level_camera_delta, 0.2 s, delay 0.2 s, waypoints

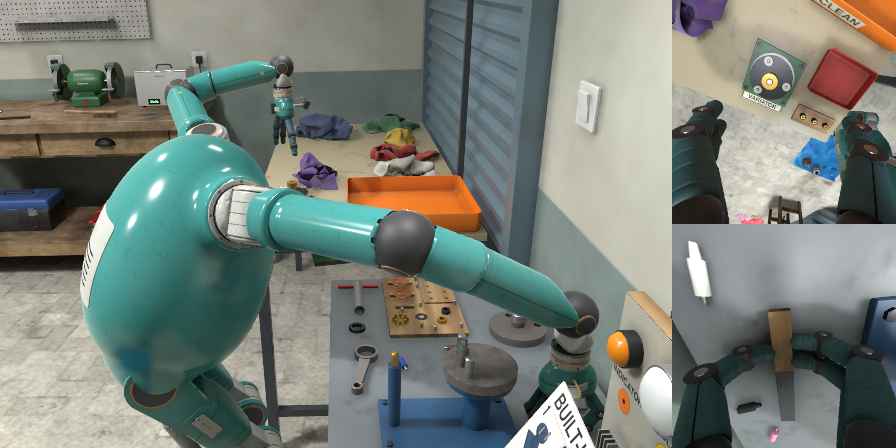R 366 723 798, 5 100 1, -100 5 5, 14, tips 0 -17 129, 12 14 130, -12 14 131. L -162 473 1776, 1 100 0, 38 -1 -93, 126, tips 0 75 145, 12 -74 147, -12 -74 147. Base. Camera 726, -1 38 92, 100 2 0

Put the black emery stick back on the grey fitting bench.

R500501500500500501505t500497500i500503500m500503500 L500500500500500501500 B500501500
